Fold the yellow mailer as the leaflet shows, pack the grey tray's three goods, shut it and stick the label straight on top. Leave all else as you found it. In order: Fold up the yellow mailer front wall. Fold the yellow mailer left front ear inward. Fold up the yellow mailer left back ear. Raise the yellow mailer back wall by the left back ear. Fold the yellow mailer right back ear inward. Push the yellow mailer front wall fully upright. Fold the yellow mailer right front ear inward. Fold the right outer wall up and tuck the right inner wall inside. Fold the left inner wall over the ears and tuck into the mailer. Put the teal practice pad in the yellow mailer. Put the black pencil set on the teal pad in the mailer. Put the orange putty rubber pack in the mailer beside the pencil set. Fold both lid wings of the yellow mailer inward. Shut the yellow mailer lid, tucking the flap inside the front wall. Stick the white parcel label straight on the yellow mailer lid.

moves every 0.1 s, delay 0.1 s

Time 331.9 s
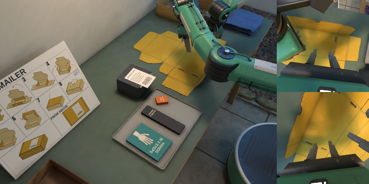C548 R585693506489599507402490483048e670618548 L567681486528595483443501418041e574635408

R497506501504467498510 L509501451508499506500
R497507502504468498500 L510505451508499506500e492503435
R497507502504468498510 L510506450508498506508
R497509503503469498500 L510505450508498506500
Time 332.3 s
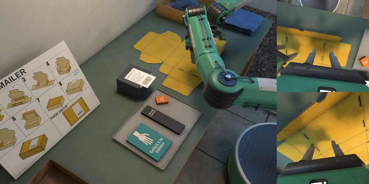C548 R583696507489599508421496438069e669621548 L570681466518598494444506417055e568635380

R498513502503472498500 L510506450508499506500
R499516501502483499500 L510505451508499506500
R501517500501494500500 L510506453507499506505
R501516500500499500500 L508515464505499505500
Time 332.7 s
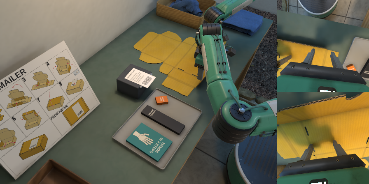C548 R582702507489599507445500416070e668625548 L574684444509599507445511417061e571637351

R501515500 L505526477503499503500
R501516501 L502535490502500501500e506512485
L498537499e502511496
L489526508
